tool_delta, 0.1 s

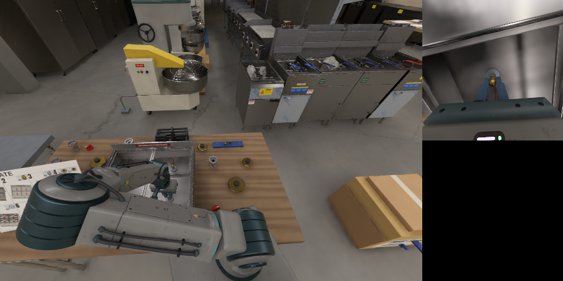R -211 749 343, 0 100 0, -100 0 7, 15. Base. Head -21 46. Camera 855, 0 72 69, 100 0 0

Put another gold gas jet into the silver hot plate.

R502503501500501499485 B500500500
